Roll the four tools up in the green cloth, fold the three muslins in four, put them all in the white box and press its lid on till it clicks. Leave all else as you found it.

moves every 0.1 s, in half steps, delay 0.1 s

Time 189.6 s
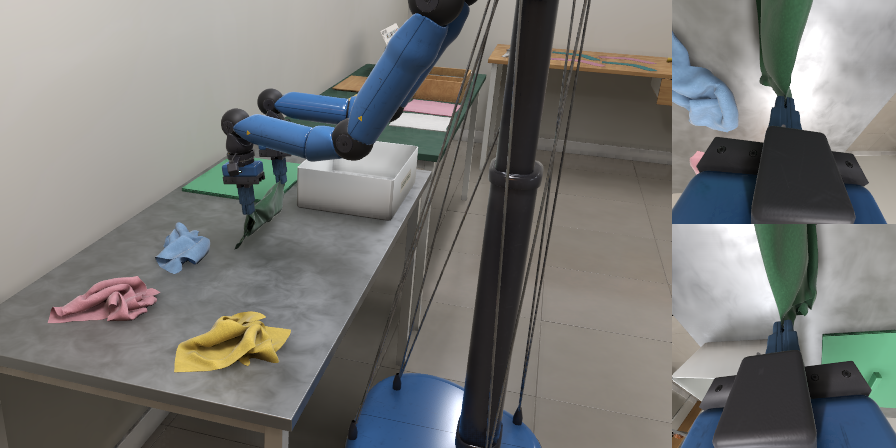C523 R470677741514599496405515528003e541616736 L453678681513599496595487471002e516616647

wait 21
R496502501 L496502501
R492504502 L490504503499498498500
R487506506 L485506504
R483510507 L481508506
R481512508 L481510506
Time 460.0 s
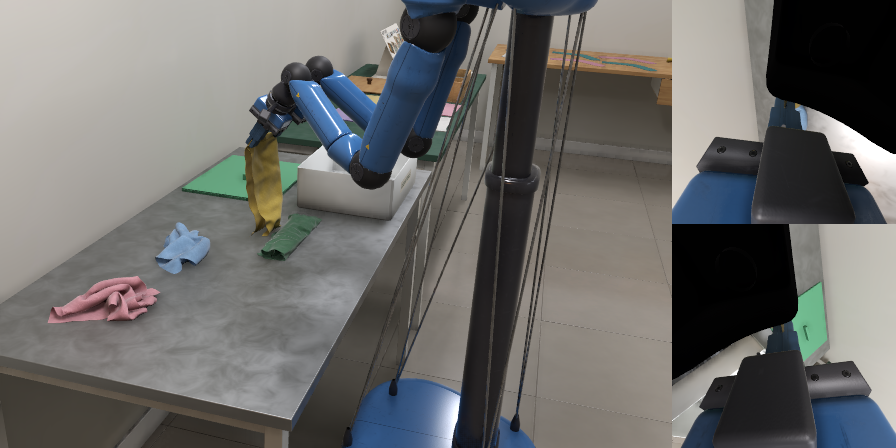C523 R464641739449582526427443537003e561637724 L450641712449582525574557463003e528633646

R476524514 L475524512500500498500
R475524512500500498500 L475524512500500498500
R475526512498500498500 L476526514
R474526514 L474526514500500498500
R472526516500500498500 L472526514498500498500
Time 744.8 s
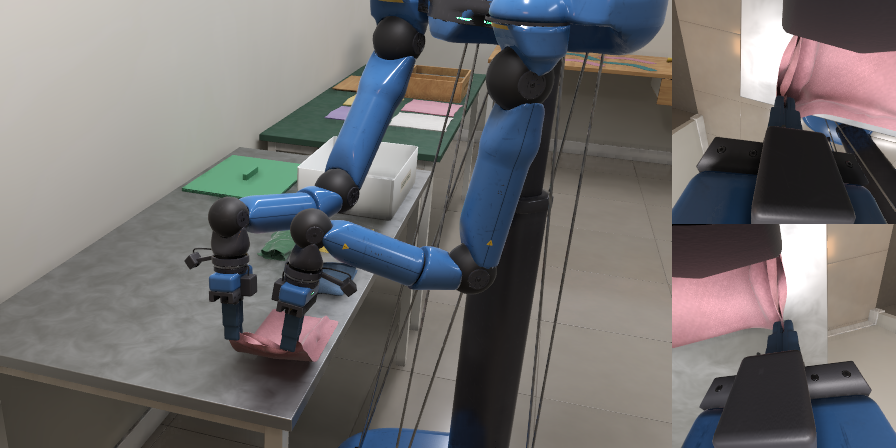C523 R461686545505598480470482406003e508637618 L487686538484598486526518595003e572651556

R510478532483504504500 L510478532484498507500
R510482530486504503500 L510482530487500506500
R508488521490502501500 L508488521491500504500
R505496510 L504496509
R501500503
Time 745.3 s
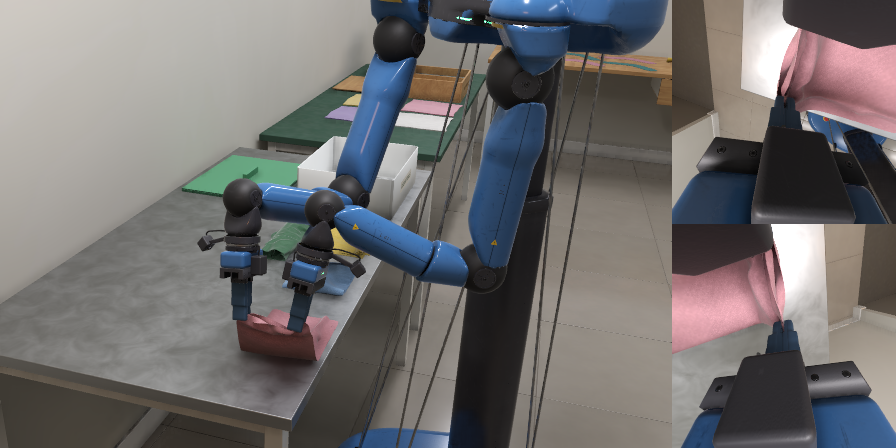C523 R464681553502595468469470410003e514644629 L490681545480594474524531592003e577652558

R498500499500500500500 L500500500500500500500
hold
hold
R502500501 B499499500
L500500500 B495494500
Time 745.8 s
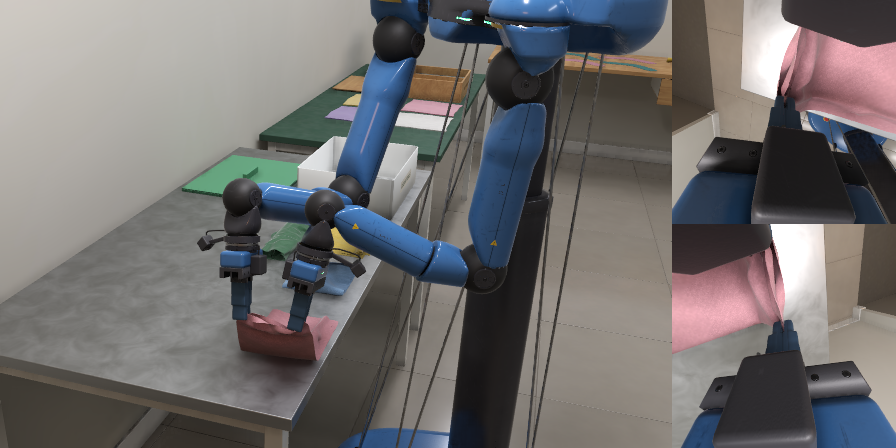C523 R463681553502595468469470410003e515644629 L490681545480594474524531592003e577652558

B488486500
B480477501
B475471501
B472467500
B473468500
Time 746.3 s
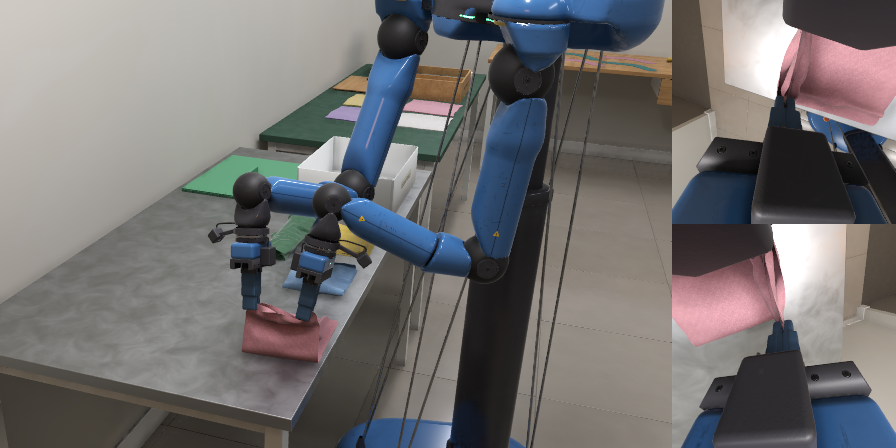C523 R468682566502595468469470410003e518644641 L494682559480594474524531592003e581652570

B477473500
B483480500
B490488500
hold
hold
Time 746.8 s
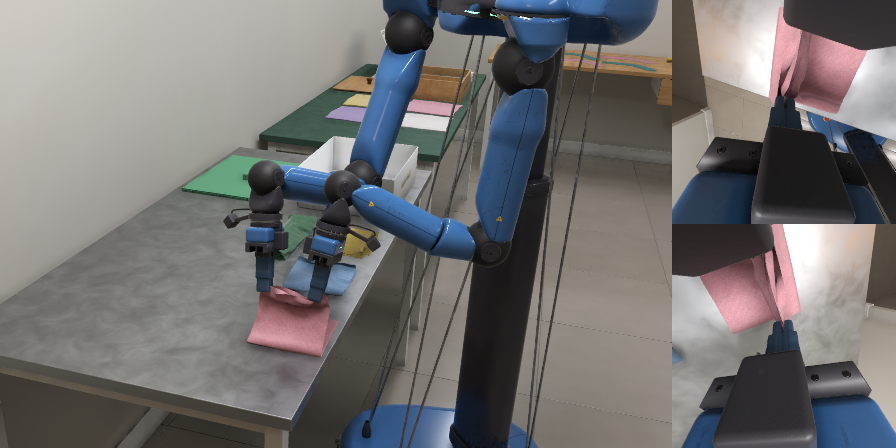C523 R472681582502594467469469410003e523645658 L498681574480594473523531592003e586652587

hold
hold
hold
hold
hold
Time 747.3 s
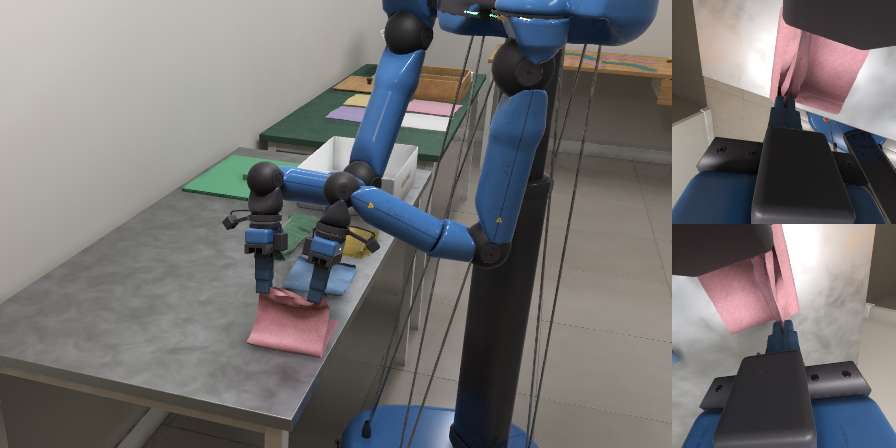C523 R472681581502595468469470410003e523644658 L498681573480594474524531592003e586652587

hold
hold
R502508504493502503500 L502506504494500501500
R504514512486504503500 L504514509486500503500
R506520518480504506500 L505520515480500506500
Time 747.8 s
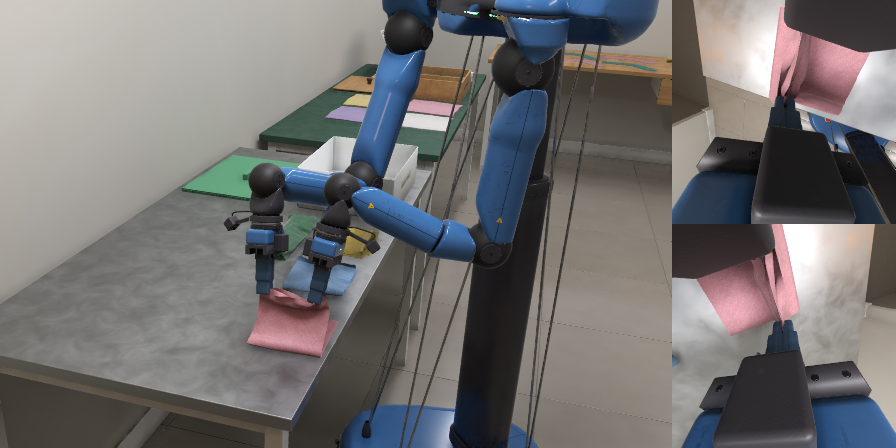C523 R472683582501594465468467411003e524645659 L498683574479593471523534591003e586652587

R504524519476504509500 L506524518479500508500
R506528520476506509500 L507526519476500509500
R507528519474504507500 L506528518476498509500
R506530520473504509500 L507532519476498509500
R508530521475504510500 L507532519474498507500
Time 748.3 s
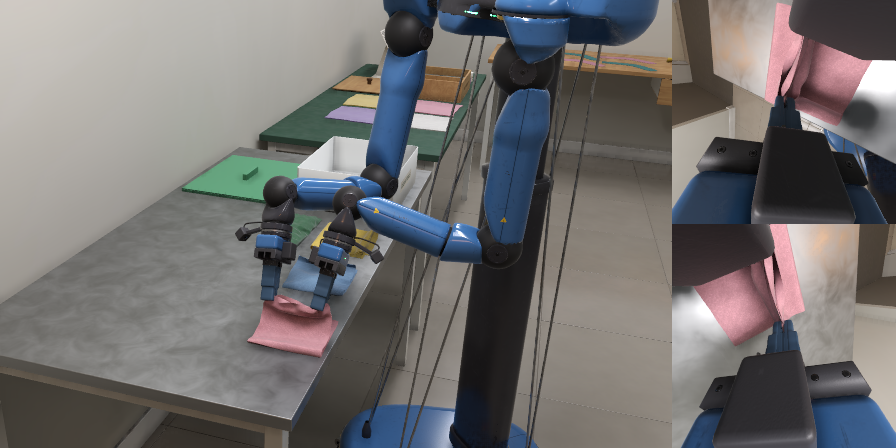C523 R474690587493583444468445423003e534650672 L500690579473583451519555582003e592652587

R507526519479504508500 L507526519477498507500
R505522515482504506500 L505520515484498507500
R504514509489502503500 L502512508491498504500
hold
hold
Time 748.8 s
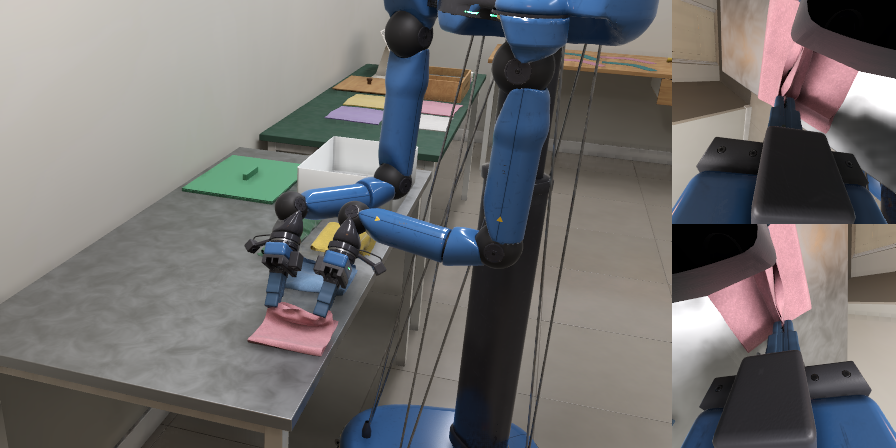C523 R475696591487572432469432433003e544652682 L501696582470572437515568572003e592652587

L501500498
hold
hold
R499500502 L501500503
R499506506499498502500 L502506508
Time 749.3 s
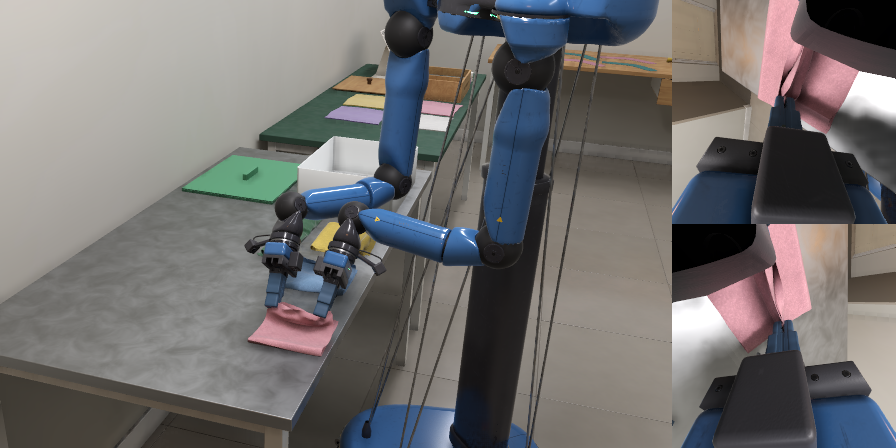C523 R475696591487573432469432433003e544652682 L501696582470572438515568572003e592652587

R500512512496498502500 L503514514497498501500
R501518517494498501500 L503518518496496502500
R503520518496496502500 L503520521496494502500
R503518518 L503518521
R502516515499498502510 L503514518500498500505
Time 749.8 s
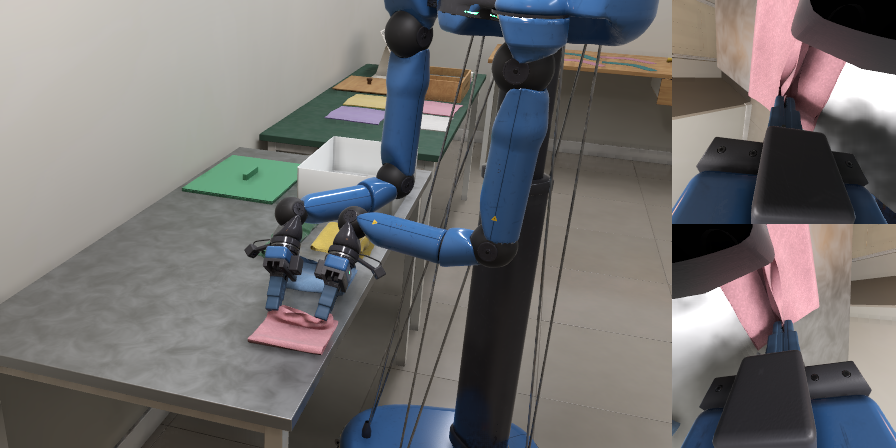C523 R475700595488570430472430434003e546652684 L502700587471570435512570570003e589652588

R502510508500498500505 L504508509
R501502503500500500509 L502502501501500498509
R498498499500500500500
L500498500500500500500
R501498498
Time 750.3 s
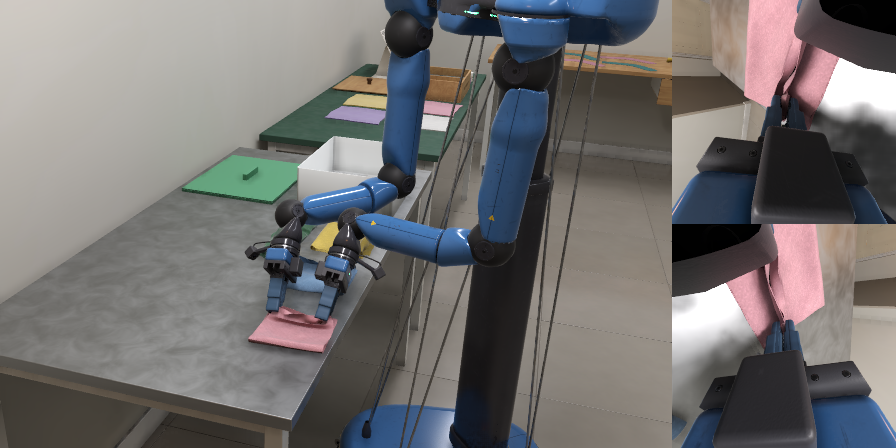C523 R475701596489570430473430434007e547652684 L502701589472571435512570571012e588652588

hold
hold
R500500500500500500503 L501500498500500500503
R500498500 L499498497
R499496497500500500504 L499496497500500500507
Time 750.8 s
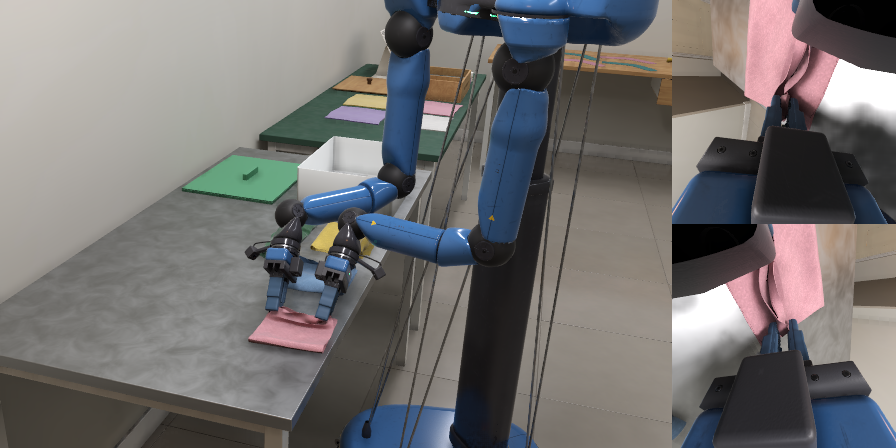C523 R476701596489570430473430434015e547652684 L502701588472570435512570571012e588652588

R499494497 L499494497
R499494497500500500503 L500494496500500500503
R499496497 L499496497
R499496497 L499498497
hold
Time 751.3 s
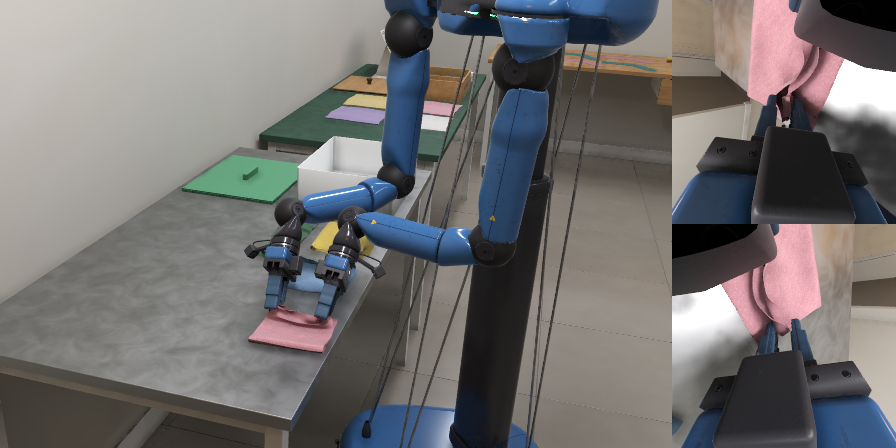C523 R475700595489570430473430434022e546652684 L502700588472571435512570571022e589652588

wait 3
R500500500
hold
hold
R503502514509500496500 L503500514509500496500
R508504529520498494500 L506502528520502494500
R510502532526498493500 L508502533523504493500
R510502532526498493500 L509504534524504491500
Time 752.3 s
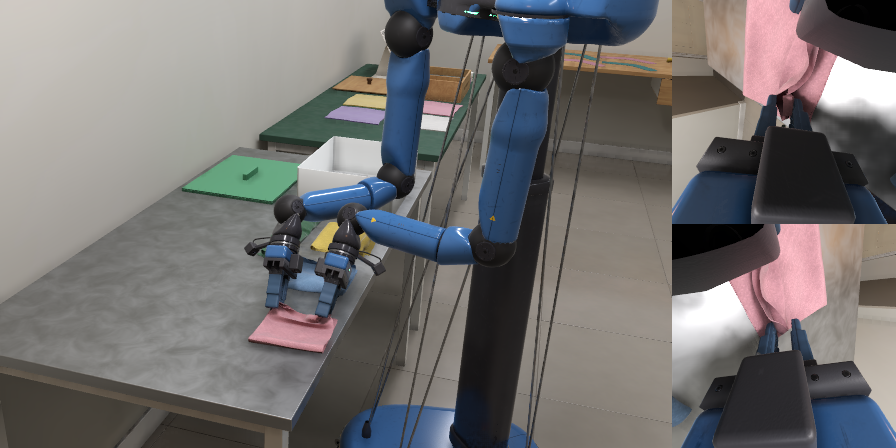C523 R476701598491575435471435429022e546652684 L502700590473576441514564576022e589652588

R510504532523496493500 L509504534523502493500
R510504532521496492504 L510502532520502494504
R508496529518498494500 L509496527518502494500
R507488523514498497509 L508490521515502495509
R506482518511498497500 L504480517511502497500
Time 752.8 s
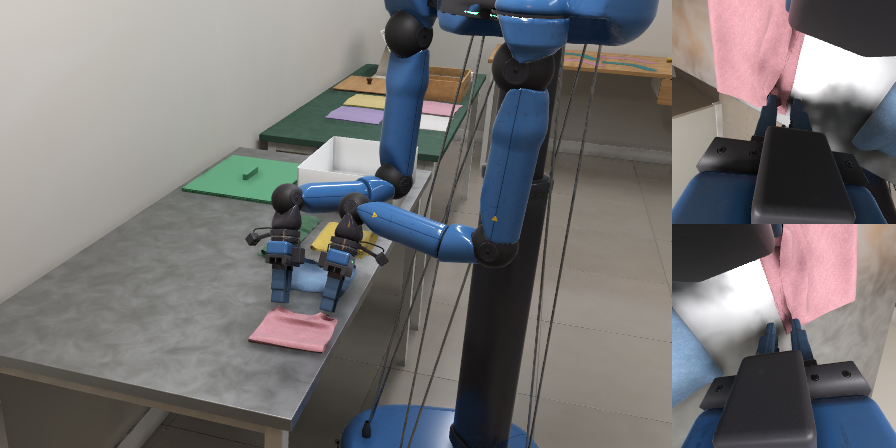C523 R479701607497588452470454417022e545652683 L505701599477588458519547586022e590652588

R503474511509498496509 L503472511508500498512
R501470506509500496500 L503468507509500496500
R500468500509500496505 L500468500511502497505
R499466497511498497500 L499468497511502497500
R498468496511498497504 L500468496509500496504
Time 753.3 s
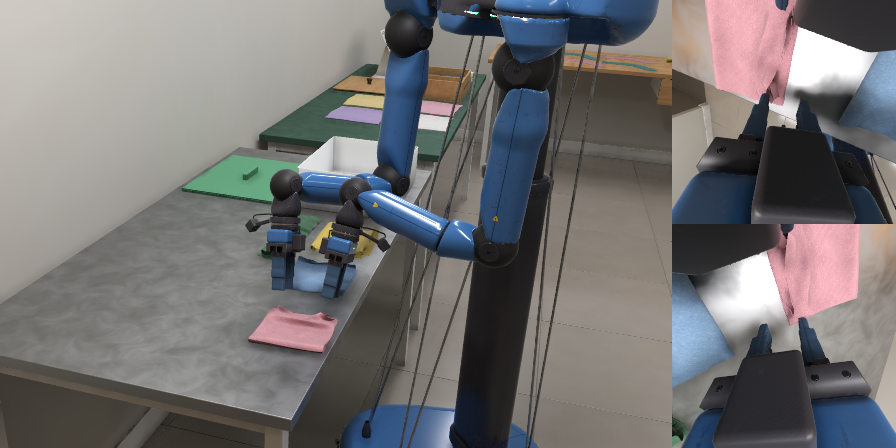C523 R479695610500592460469462413041e542652681 L506694602479592466521538590041e590652587

R498474496509498496500 L499474497507500497500
R499482497 L501482498504502498500
R500490500 L501490498503500499500
L500498500
L500500500500500500500
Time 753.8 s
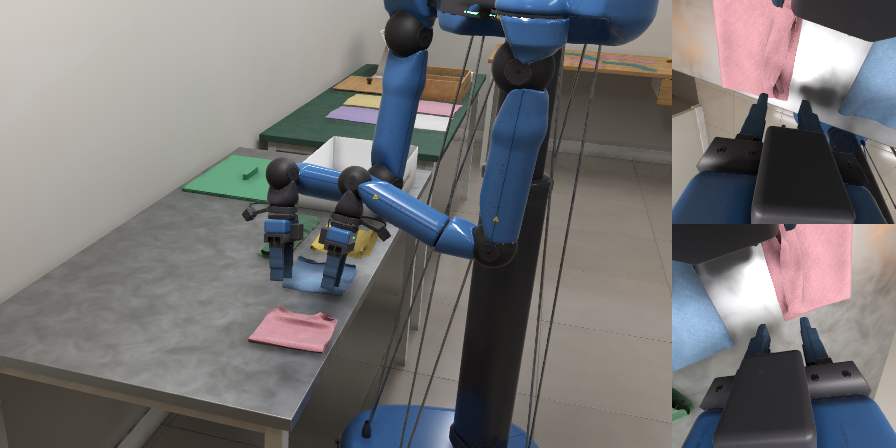C523 R479688609502594467470469410045e538651677 L506687601480594473523531592045e589652588

hold
R499502497503500499500
R499508490508498498500 L497508493507500497500
R497514482515494498503 L495516485516498493503
R494522475523492498500 L494522480521498492500
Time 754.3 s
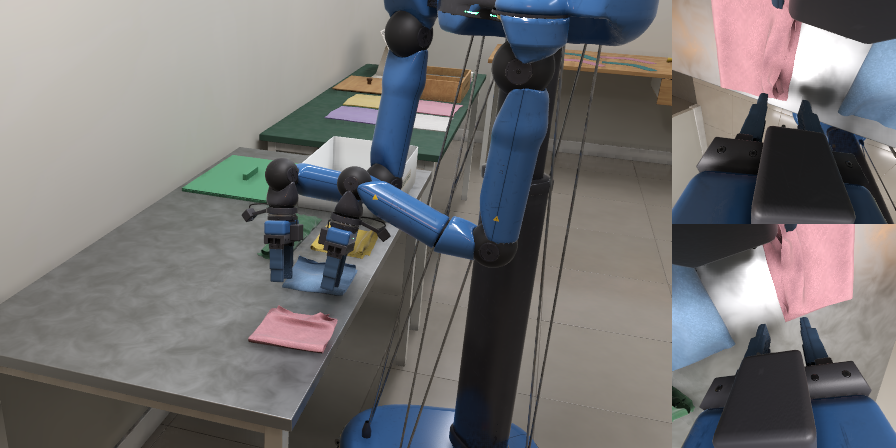C523 R479688608503595469470472409045e537651676 L506688601481595475523529593045e589652588

R495526471526492495505 L492526479524498491505
R496528472526494495500 L491530480522498490500
R497528479523494498500 L492528483520498491500
R499528487517496499500 L496528488516500493500
R500526493514498500500 L499528494513500494500
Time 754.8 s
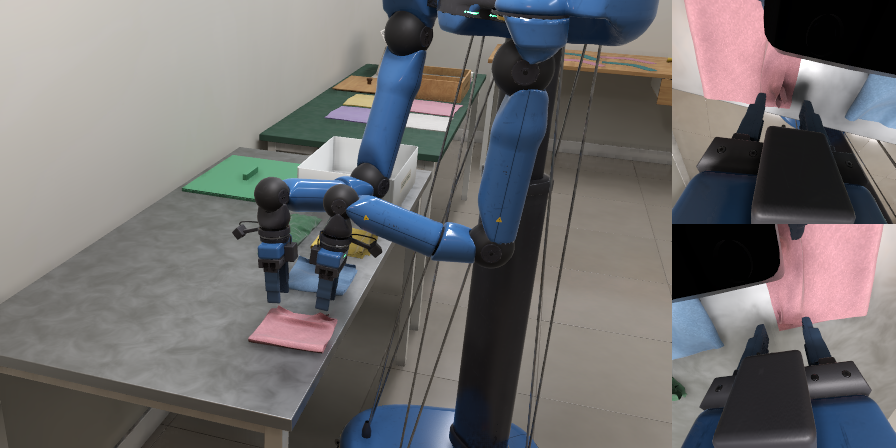C523 R478696601508599492476494403050e528648664 L504696595490599496523507597050e587652587

R500528496513498499500 L499528497512500496500
R499528497510500499500 L499528497509502496500
R499522497507500500500 L499524497507502497500
R500516500504500500500 L498516499504500498500
R500508500502500501500 L500508500
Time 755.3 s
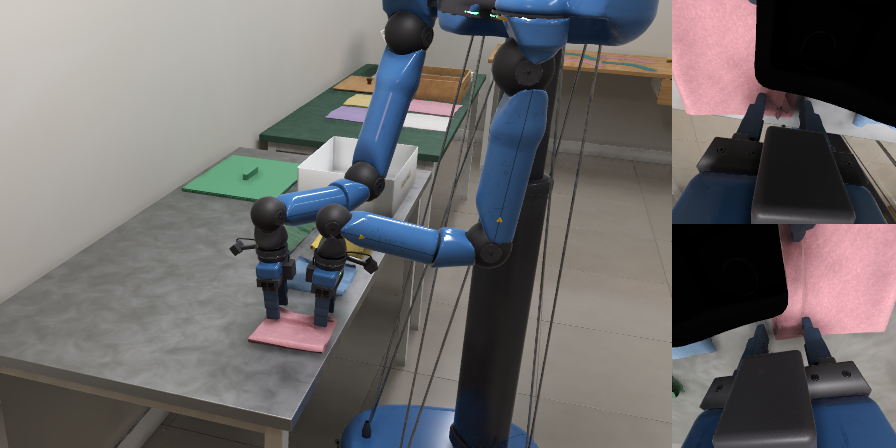C523 R478704600509600504478506403050e525645658 L503703594494600506524495597050e586652587

hold
hold
hold
hold
R500504500 L500504500
